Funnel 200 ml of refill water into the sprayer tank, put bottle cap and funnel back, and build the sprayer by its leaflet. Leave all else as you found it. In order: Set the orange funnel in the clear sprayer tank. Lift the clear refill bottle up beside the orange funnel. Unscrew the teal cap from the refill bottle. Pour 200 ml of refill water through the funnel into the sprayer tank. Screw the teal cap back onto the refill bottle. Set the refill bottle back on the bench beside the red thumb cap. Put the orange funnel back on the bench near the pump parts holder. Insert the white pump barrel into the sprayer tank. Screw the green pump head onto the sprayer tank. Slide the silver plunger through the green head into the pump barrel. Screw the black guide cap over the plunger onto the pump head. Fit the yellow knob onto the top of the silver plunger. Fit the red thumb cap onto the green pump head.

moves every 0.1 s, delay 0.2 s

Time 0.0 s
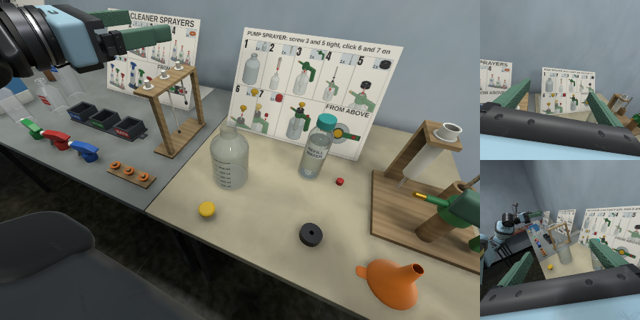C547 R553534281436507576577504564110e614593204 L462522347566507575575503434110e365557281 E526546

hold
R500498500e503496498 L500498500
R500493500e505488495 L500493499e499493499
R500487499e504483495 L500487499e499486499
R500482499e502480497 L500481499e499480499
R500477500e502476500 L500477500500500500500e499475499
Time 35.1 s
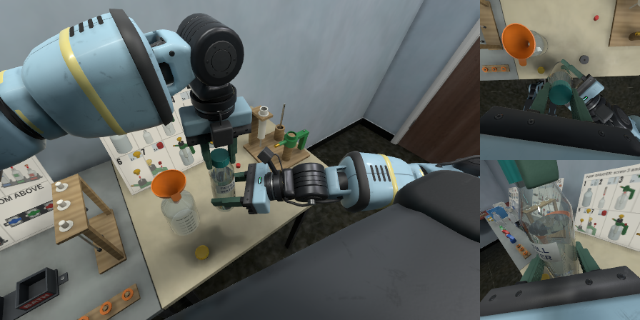C547 R486607321406532512512500599056e612578306 L492579319500600499588500547037e427533277 E476547

L500499501502448499500
L500500501502448499500e498495499
L499499501502449499500
L499499501502449499500
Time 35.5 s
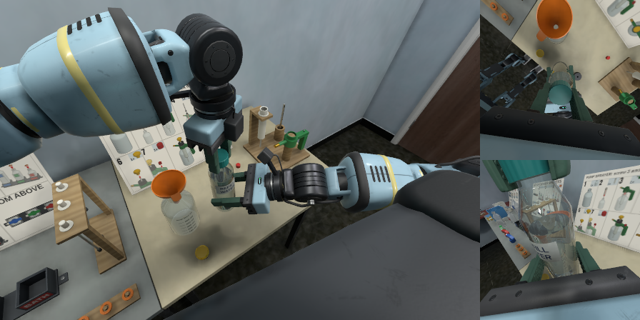C548 R485606321406532513513499599055e612577304 L492579319500600499529500596037e426531277 E476547

L499499501502448500500e499493498
L499499501502448500500
L500499501502449500500
L499500501502449500500e500492499
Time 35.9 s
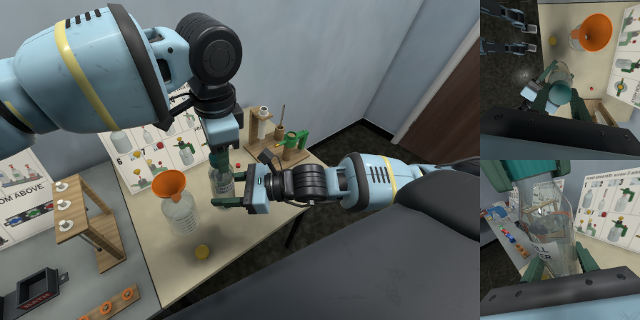C548 R485606321406531513513498599055e612577304 L492578319501600500453501588037e426529276 E476547

L499499501502448500500
L499499501502448501500
L499499500502449501500e502492499
L499499500502449501500
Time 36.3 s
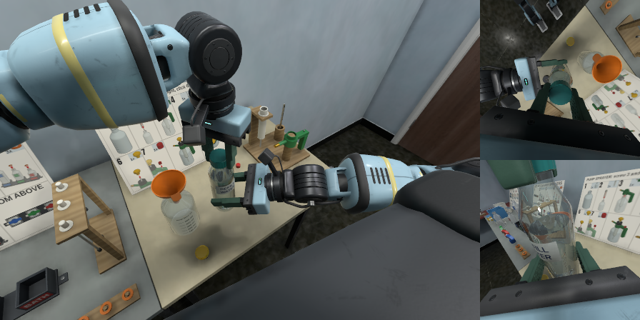C547 R485606321405530512512498599055e612579305 L492579320501600499404501528037e427527276 E476547

L499499500502448501500e502489498
L499499500501448501500
L499499500501449501500
L500499500501449501500e503490498
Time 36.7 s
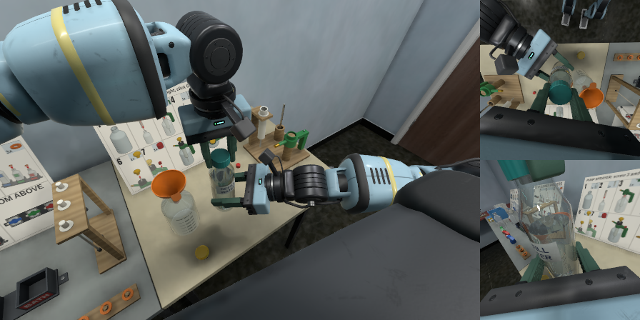C548 R485606321405529513513499599055e612578303 L492578319500600499412500452037e427524275 E476547

L500499500501448501500
L500498500501448501500
L499498500501450500500e502489497
L499498500500457500500
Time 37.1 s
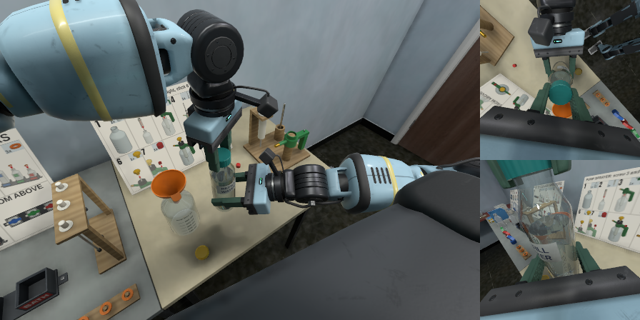C547 R486606322405530513513500599055e613578304 L492578320500600500472499404037e428521276 E476547

L500498500500466500513
L500499500501480500500
L500499500501493501500
L500500500500499501500
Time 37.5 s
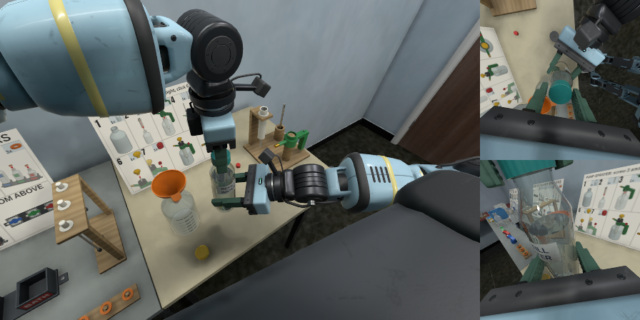C548 R486606321406531512513501599055e612577304 L492578319500600500522500403050e428518274 E476547

L500500500500502500500
L500500500500511500500
L500500500500522500500
L500500500500534501500e500503501
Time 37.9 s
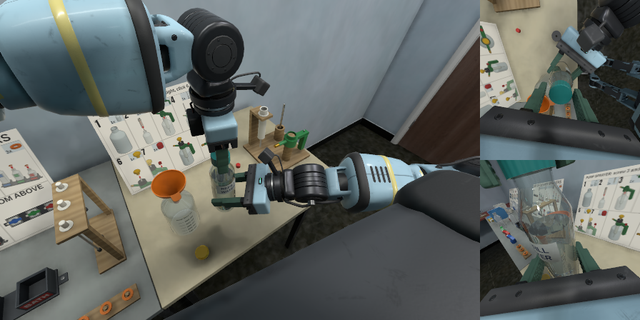C547 R485607321406531512512500599055e612578305 L492578320499600500517500402050e429519274 E476547

L500500500500543501500
L500500499500546500500
L500501499500546500500
L500501500500546501500e499505501
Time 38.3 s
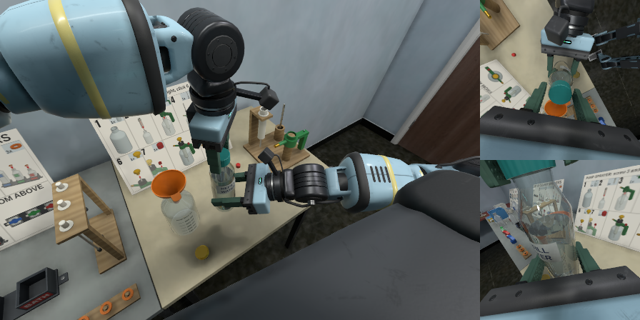C548 R486606321406531512513500599055e612577304 L492578319500600500457500409050e427521275 E476547

L500501500500546501500
L500500500500546501500
L500500500500547501500e500505501
L500500500500547501500
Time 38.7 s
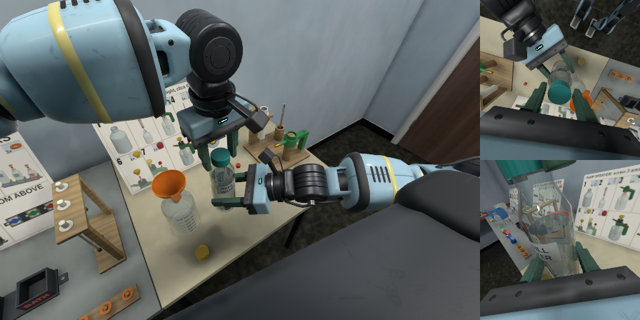C547 R486607321406531512512500599055e612578305 L492578320500600500409500458050e427525275 E476547

L501500499500546501500
L500501499500546501500
L500500500500546501500e500503501
L500500500500539501500
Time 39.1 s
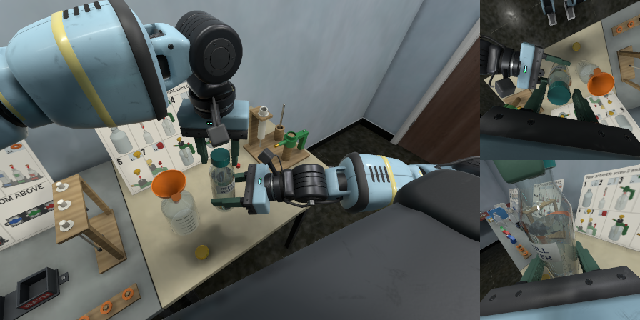C548 R485606321406531512513500599055e612577304 L492578319500600500404500529050e426527276 E476547

L500500500500530501500
L500500500500518500500
L500500500
L500500500500501500500
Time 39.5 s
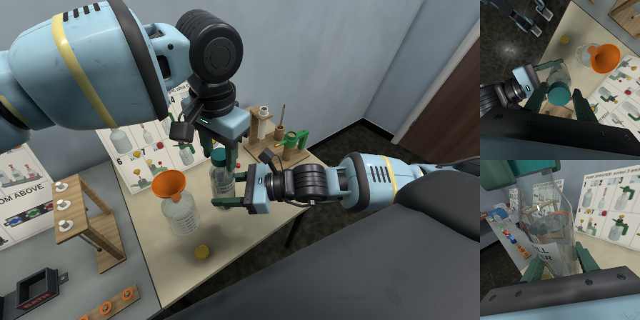C547 R485607321406531512512500599055e612578305 L492578320500600500427500569050e427528276 E476547

L500500500500500500460
L500500500500500500460
L500500500500500500460
hold
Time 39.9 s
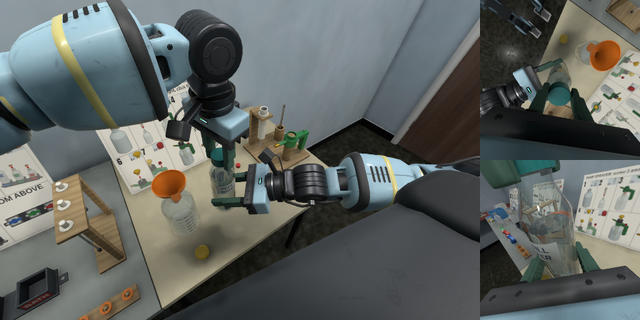C548 R486606321406531512513501599055e612577304 L492578319500600500428500569038e426528276 E476547

L500500500500498500500
L500500500500490500500
L500500500501481500500
L500499500501469500500e501493499
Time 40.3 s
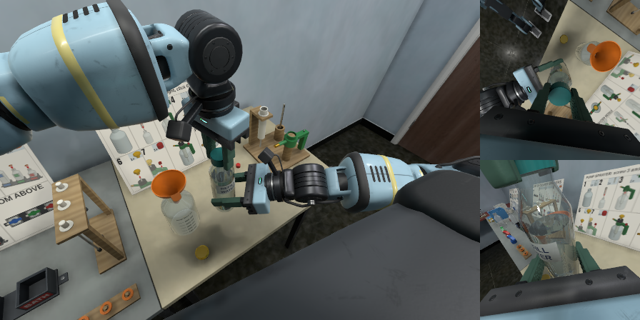C548 R486606321406531512513501599055e612577304 L492578319500600500424500565037e426528276 E476547

L500499500500458499500
L500499500500453499500
L500500501500453499500e500493498
L500499501501453499500
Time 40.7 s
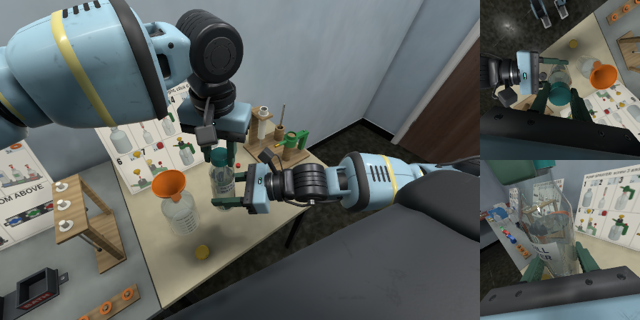C548 R485606321406531512513500599055e612577304 L492578319499600500401499512037e427526276 E476547

L500499501501453499500
L500499501501453499500
L500499501502453499500e499491497
L500499501502452498500
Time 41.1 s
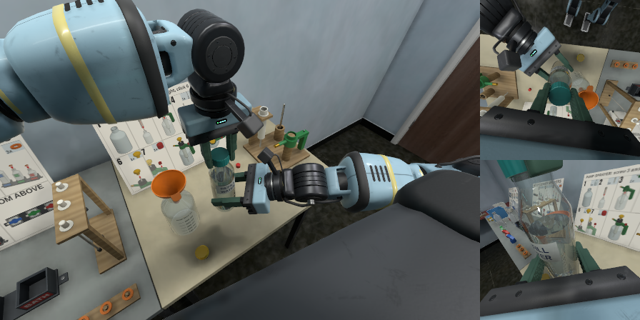C548 R485606321406532513513500599055e612577304 L492578319499600499418499443037e428524276 E476547

L500499501502452498500
L499499501502453499500e499490497
L500498501502454499500
L500499501502460499500
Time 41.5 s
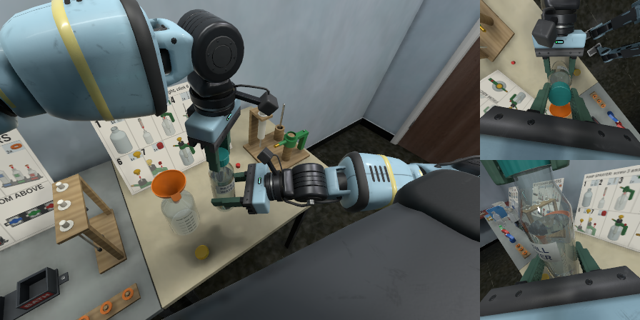C548 R485606321406532513513499599055e612577304 L492578319499600499476498403037e428520275 E476547

L500498501502469499500
L499497500501482500500
L499494500
L500495500500499500500
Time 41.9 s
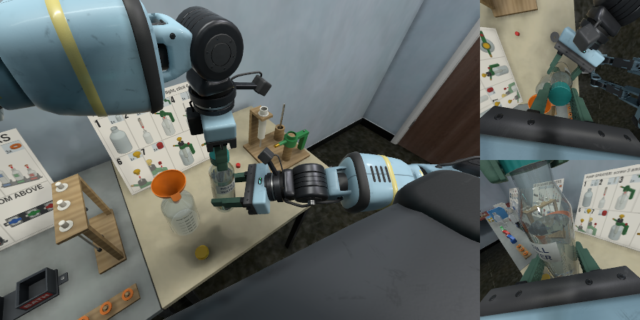C547 R485607321406531512512500599055e612578305 L492578319500600501523501403037e428518274 E476547

hold
hold
L499489499
L495479497500499500500e496487494
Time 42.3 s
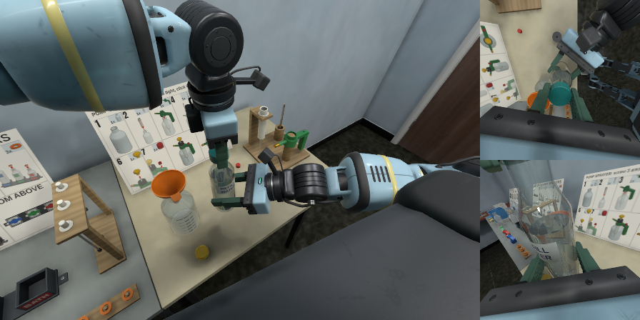C547 R485607321406531512512500599055e612578305 L492576320500600501524501403037e428518274 E476547

L479478489500495500500e480483488
R499498500 L462482480500491500500e462485482
R494490503501499500500 L452487475499489499500e453488477
R489480506502497500500 L449492474499489499500e452490473
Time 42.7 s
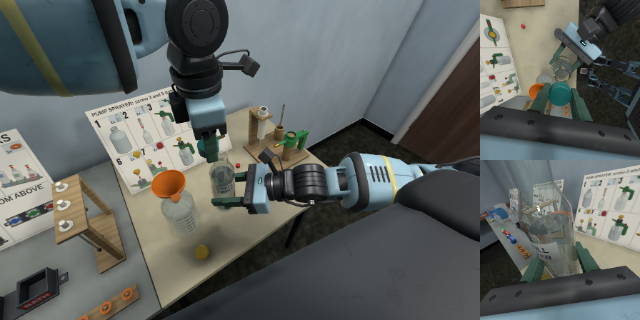C548 R485606321406531512513500599055e612577304 L483567315499600501531501405037e419511269 E476547

R485468510502496500500 L449497474499489500500
R482462512502495500500 L449504473499488500500
R480461512503494500500 L451511474500489500500
R480460513503494500500 L456513477500490500500
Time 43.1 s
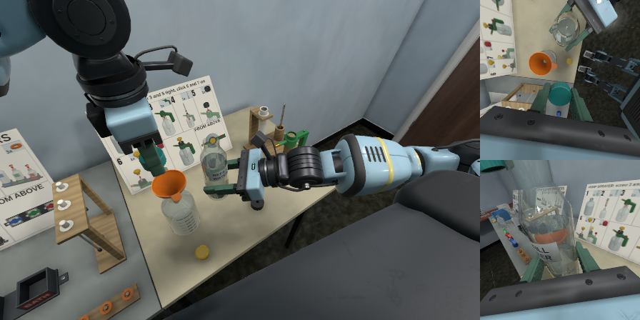C548 R479594325405530508508498600055e607568312 L460566304500600500547501412037e401501253 E476547

R479462514503495500500e479462521 L467511483499492500500
R478465516503495500500e478471518 L478507489500495500500
R475477518504493500500e474494514 L489504494500498500500
R471490519504492501500 L496501498
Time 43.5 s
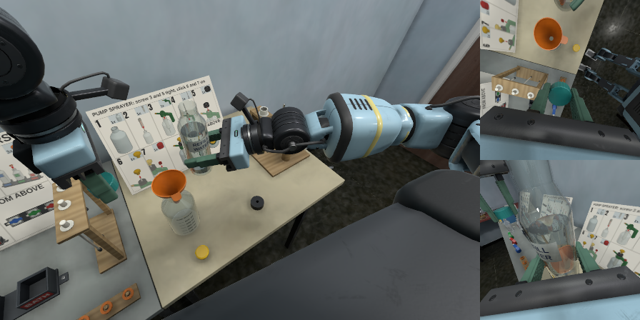C548 R470578332405530501499493600055e598554322 L445571296500600501557501418037e394494241 E476547

R470503520504492501500
R471518520504492501500
R472527519506493501500
R474531518510494502500
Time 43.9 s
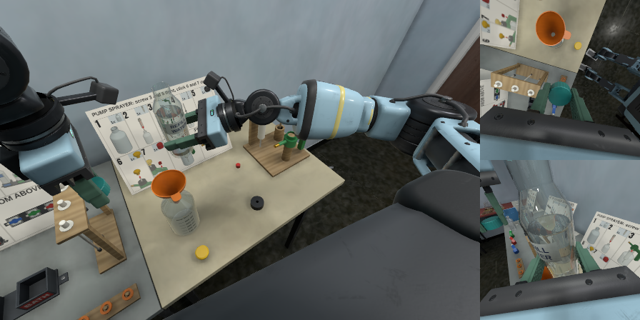C548 R457579341405530491486487598055e583563326 L444571296500600500558500418037e393494240 E476547

R479532517517495503500
R485532516524496505500
R491528513528498506500
R495524510529500506500
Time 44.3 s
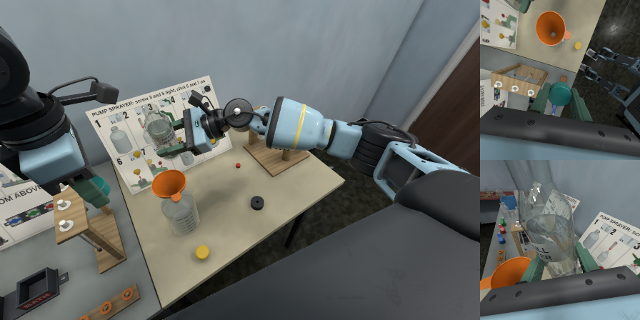C548 R447593348405528490480463591055e570578323 L444571296500600500558501418037e393494240 E476547

R498517507525500506500
R499511505517500504500
R500506502510500502500
hold
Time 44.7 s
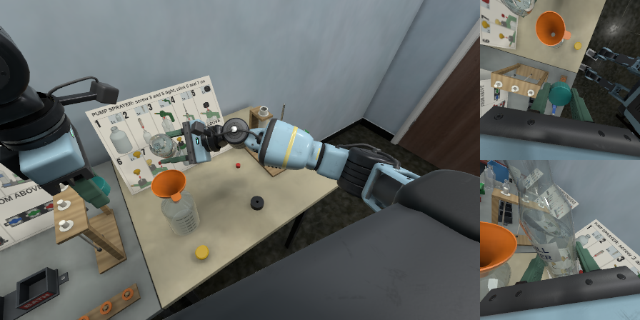C548 R446602352403522499484432571055e567587318 L444571296500600500558501418037e393494240 E476547

R500500500
hold
hold
R500502502504500501500
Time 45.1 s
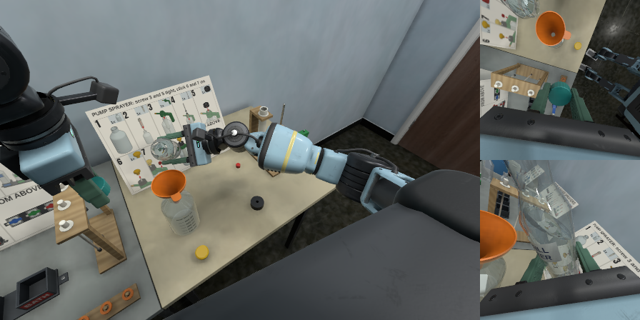C548 R446602352402522500484429569055e567588318 L444571296500600500558501418037e393494240 E476547

R499506506510500503500
R497507509517500505500
R497506510523500506500
R497499510526501506500
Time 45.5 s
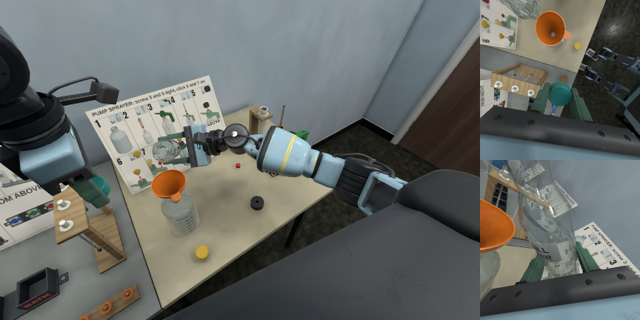C548 R445604355402518502487419557055e565593315 L444571296500600500558500418037e393494240 E476547

R498490508526501506500
R499485505523500506500
R500487502517500504500
R500490500511500503500
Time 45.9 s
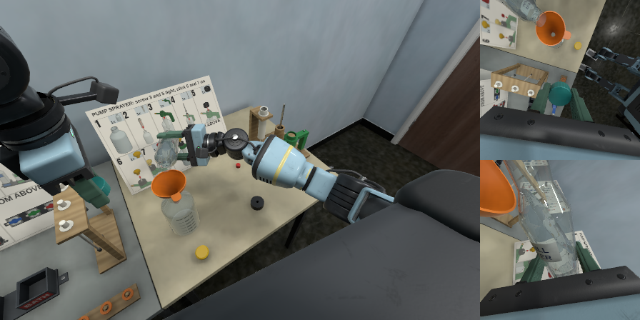C548 R444601358401507508495403522055e561599310 L444571296500600500558501418037e393494240 E476547

R499494500
R499498499502500501500
R500498500502500500500
R501499500502500500500
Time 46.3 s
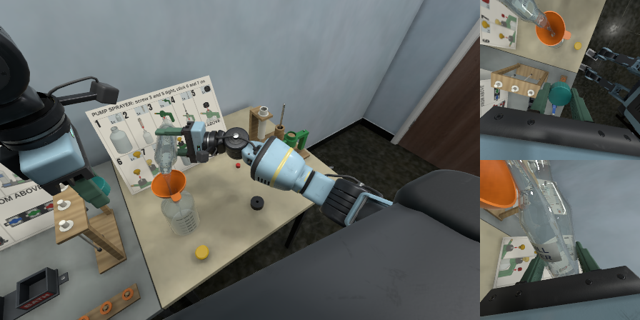C548 R444599358400503509498401512055e560601308 L444571296500600500558501418037e393494240 E476547

hold
R500499500501500501500
R500498500502500501500
R500498499
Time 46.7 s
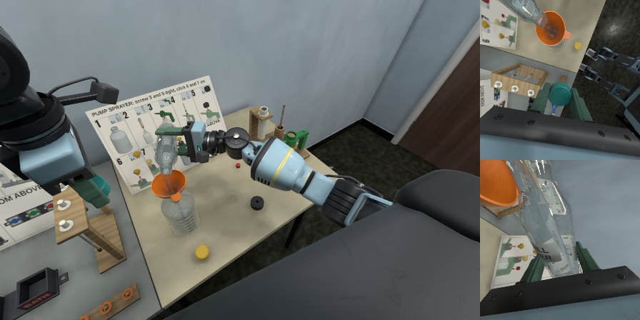C548 R444599358400503509498400509055e560601308 L444571296500600500558501418037e393494240 E476547

R500498499501500500500
R500498500501500500500
R500498500501500500500
R500498500502500501500
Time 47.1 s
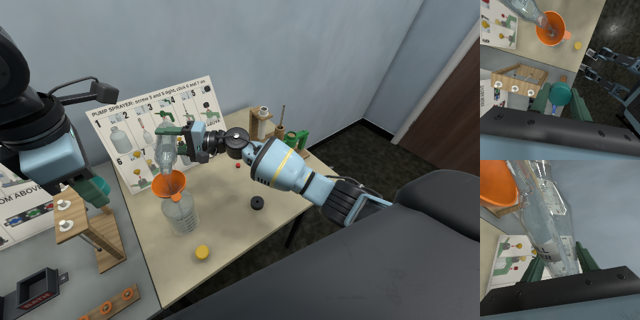C548 R444598358400502509499400507055e560601308 L444571296500600500558501418037e393494240 E476547

R500499500502500501500
R500499499
R500498499502500500500
R500498500
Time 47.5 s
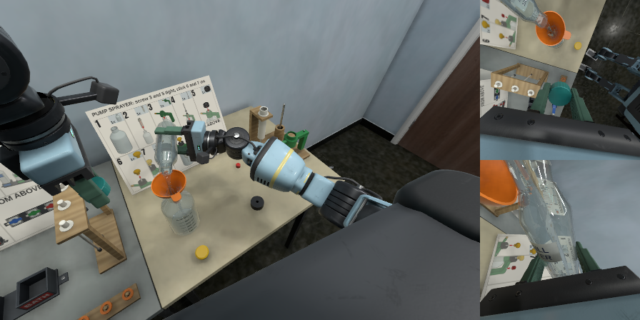C548 R444597358400501509499400505055e560602308 L444571296500600500558501418037e393494240 E476547

R500498500502500501500
R500498500
R500499500501500500500
R500498500502500500500
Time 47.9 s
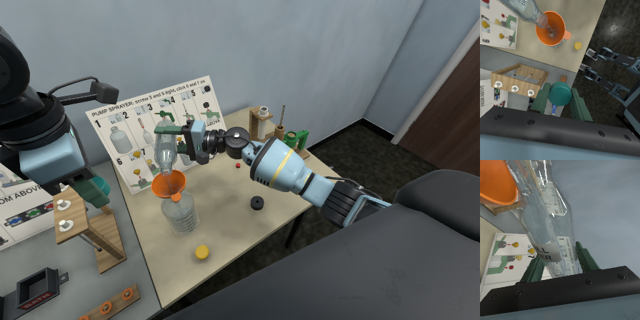C548 R444597358400500509500400502055e560602307 L444571296500600500558501418037e393494240 E476547

R500498499
R500498499501500501500
R500498500502500501500
R500498500
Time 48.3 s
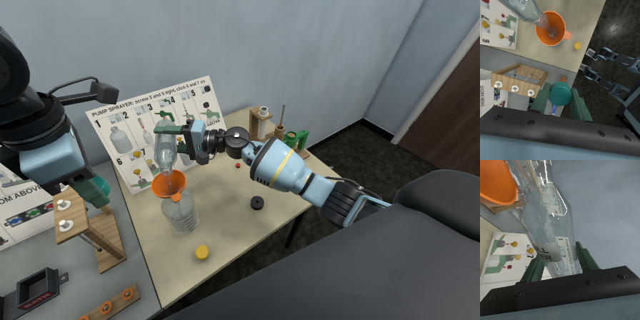C548 R444596358400499509500400499055e559602307 L444571296500600500558501418037e393494240 E476547

R500498499502500500500
hold
R501499500501500501500
R501498500502500501500
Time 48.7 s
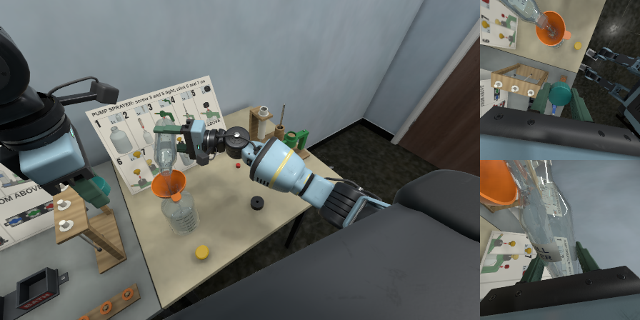C548 R444595358400499509501400496055e559602307 L444571296500600500558501418037e393494240 E476547

R500498500
R500498500501500500500
R500498499502500500500
R500498499
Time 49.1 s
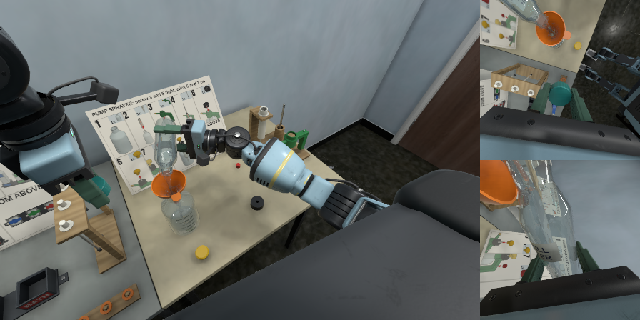C548 R444595358400498509502400494055e559603307 L444571296500600500558501418037e393494240 E476547

R500498500
R500498500501500501500
hold
hold
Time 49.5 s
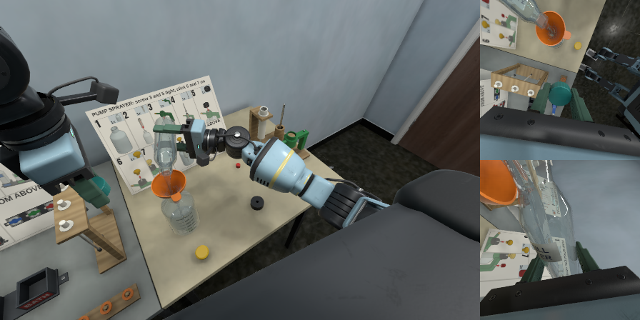C548 R444594358400497509502400492055e559603307 L444571296500600500558501418037e393494240 E476547

R500499500
R500499500501500500500
hold
R500503500496500499500
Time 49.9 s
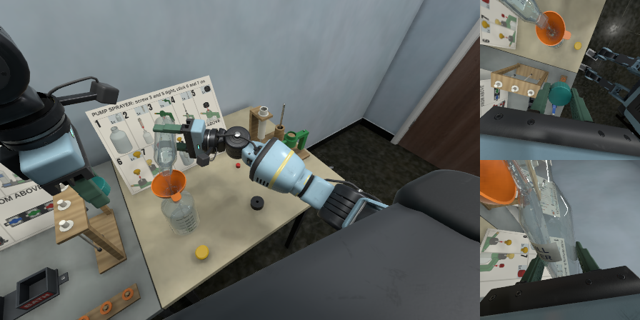C548 R444594358400497509502400491055e559603306 L444571296500600500558501418037e393494240 E476547

R500509501490500498500
R500515502482500496500
R500520501474500493500
R501521497467500492500e511483516
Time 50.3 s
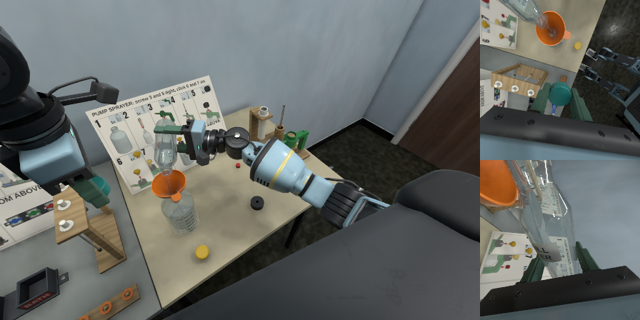C548 R444598358400501509499400506055e560602308 L444571296500600500558501418037e393494240 E476547

R503518492463500491500
R504504487463499491500e516469523
R504486484464500491500
R505477483464500491500
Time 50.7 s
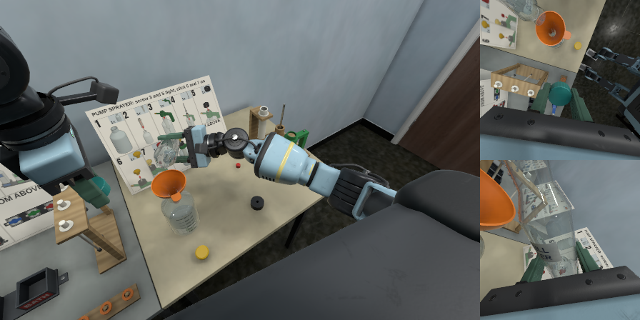C548 R445604354402517503487418556055e566592316 L444571296500600500558501418037e393494240 E476547

R504475485463500491500
R503476489464500491500
R502478492467499492500
R501482495471499493500
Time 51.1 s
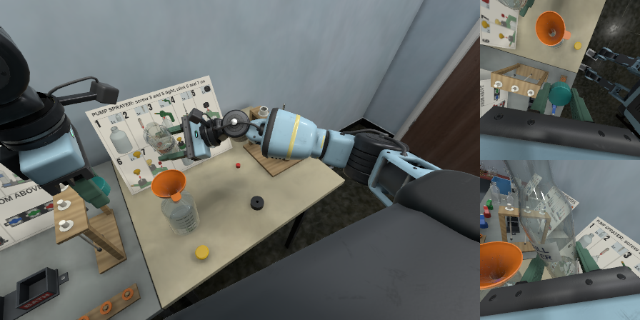C548 R447593348405529490479462590055e570575324 L444571296500600500558501418037e393494240 E476547

R500483497477500495500
R500487498485500497500
R500494499493500498500
R500498499
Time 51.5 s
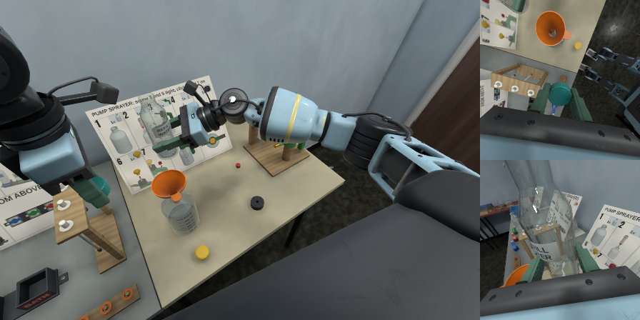C548 R447587347407531479477498597055e568570327 L444571296500600500558501418037e393494240 E476547

hold
hold
hold
hold
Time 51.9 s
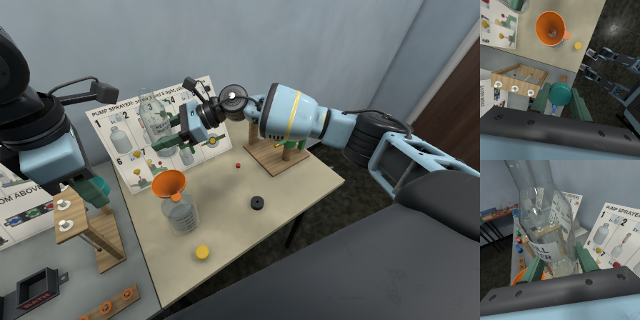C548 R447586346407531478477500597055e568569327 L444571296500600500558501418037e393494240 E476547

hold
hold
hold
hold
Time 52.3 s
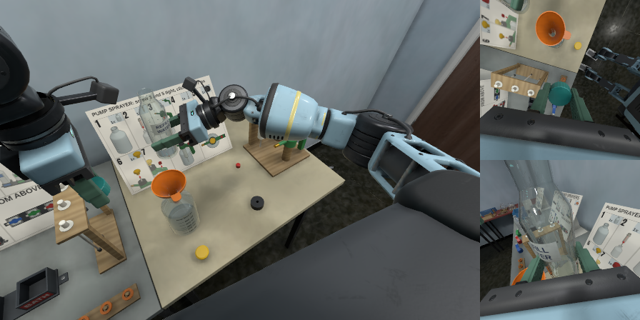C548 R447586346407531478477500597055e568569327 L444571296500600500558501418037e393494240 E476547

hold
hold
R507493496500502500500
R515484490500504500500
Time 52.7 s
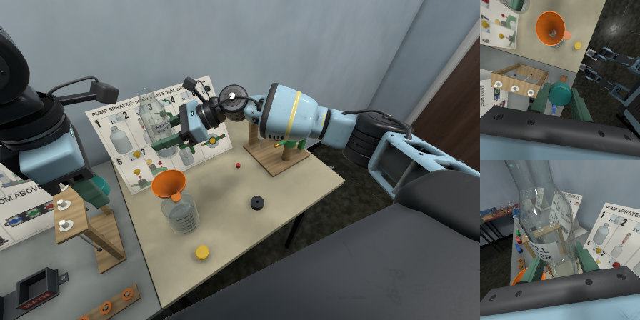C548 R447586346407531478477500597055e568569327 L444571296500600500558501418037e393494240 E476547

R525475485500507501500
R531471480500508501500e544466498 L503499500
R537477477500509500500e547459495 L513496502500503500500
R538487476500510499500e545460490 L523493503500506500500
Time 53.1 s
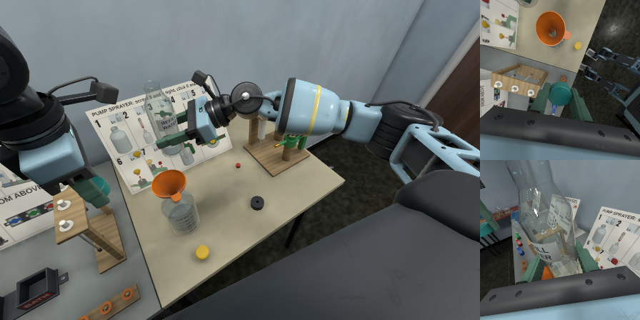C548 R457576340406530488487499599055e583559327 L444571296500600500558500418037e394494240 E476547

R530502481499508500500e531473490 L526493504500507500500
R518511488500504500500 L526492504501506500500
R512519491500503499500 L524494504500506500500
R511518492500503500500 L524493504500506500500
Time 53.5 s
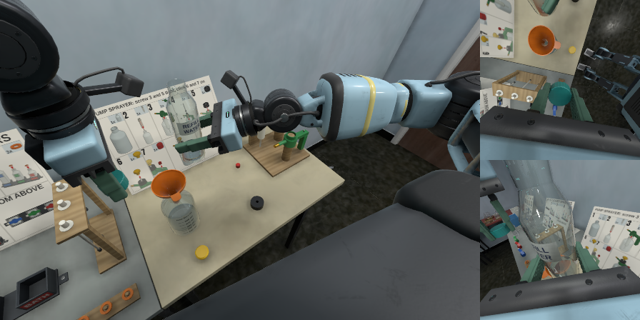C548 R470576332405531499498500600055e597547323 L455568297500600501550501413037e400493245 E476547

R513521490499503500500 L528492505500507500500
R516529490499505500500 L535491508500509500500e526497516
R518534490500505501500 L541490512500510500500e531497518
R519538490500505501500 L542494520501510500500e535503523
